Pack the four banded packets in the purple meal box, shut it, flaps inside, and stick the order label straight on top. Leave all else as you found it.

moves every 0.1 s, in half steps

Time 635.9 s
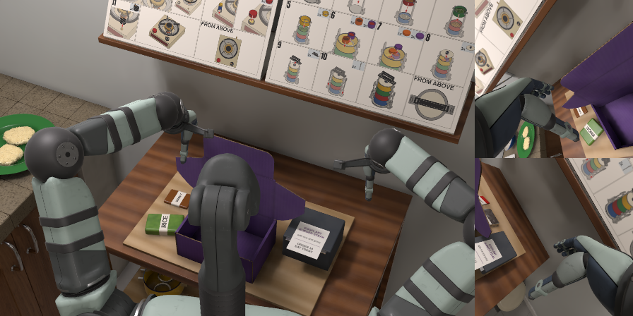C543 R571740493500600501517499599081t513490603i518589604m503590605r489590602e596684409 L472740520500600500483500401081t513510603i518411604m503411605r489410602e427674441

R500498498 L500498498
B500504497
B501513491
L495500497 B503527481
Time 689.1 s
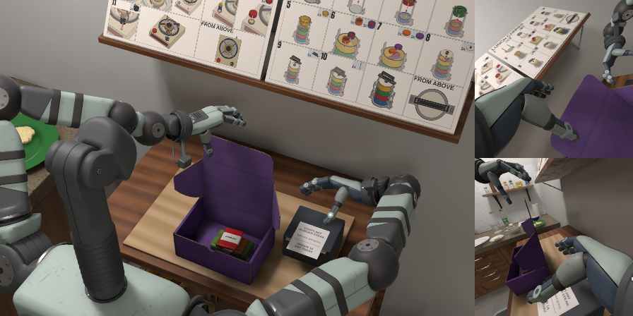C543 R545769500420550468463500593081t513485601i518594602m503594603r489594600e559729428 L493734520541586529429550451081t512510603i518411604m503410605r489410602e392675480

B496505490
B493508485
L494498496500500500500 B495506489
hold
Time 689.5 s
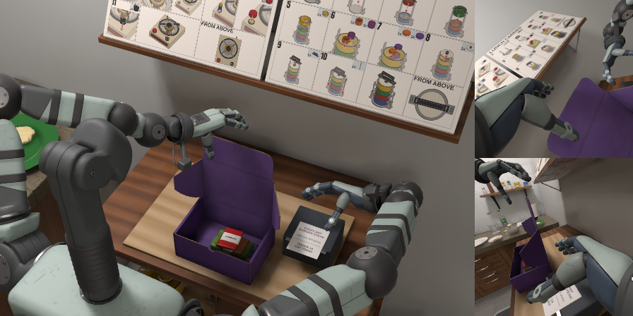C543 R545769496419550470466500594081t513485601i518594602m503594603r489594600e557729423 L494734517542587527428550453081t512510603i518411604m503410605r489410602e392675481

hold
hold
hold
hold
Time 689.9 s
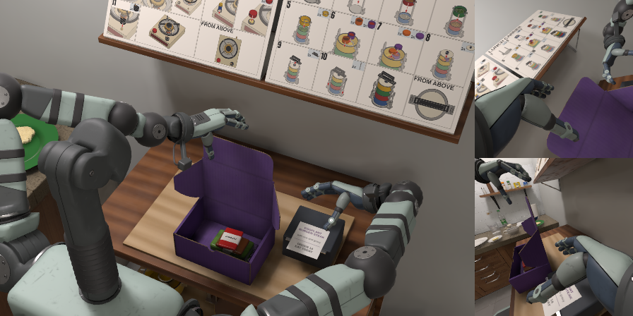C543 R546769497419550470466500594081t513485601i518594602m503594603r489594600e557729424 L495735518542587527427550453081t512510603i518411604m503410605r489410602e392675481

hold
hold
L497498499
hold
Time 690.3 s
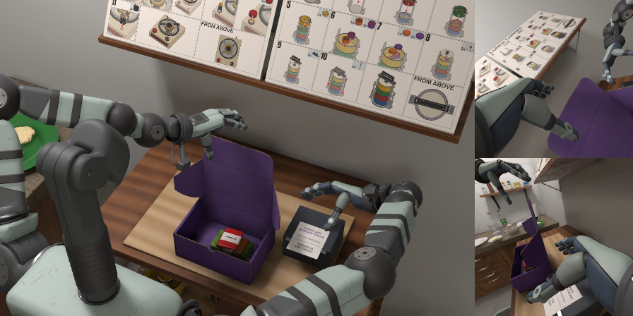C543 R545769496419550471466500594081t513485601i518594602m503594603r489594600e557729424 L494734517542587527428550453081t512510603i518411604m503410605r489410602e392675481

hold
Rt500503501i500495502m500497501r500497501 L507522510500498500500
Rt500506503i500492503m500493502r500494502 L516546523500496500500
Rt499509503i500490503m500491502r500491502 L525564532500496500500
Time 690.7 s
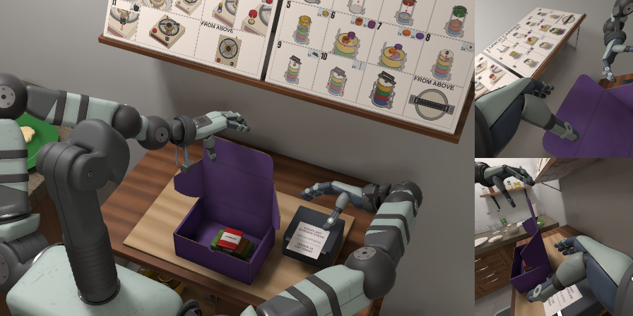C543 R545769496419550470466500594081t513487602i518590604m503591604r489591601e557729424 L496739520541587528428550452081t512510603i518411604m503410605r489410602e396677483

Rt499511502i500490501m500489501r500490501 L527566531500496500500
Rt500510501m500494500r500494500 L526562525
Rt500505500i500495500m500495500r500495500 L520552513
Rt500502500m500499500r500496500 L503536487501500497500
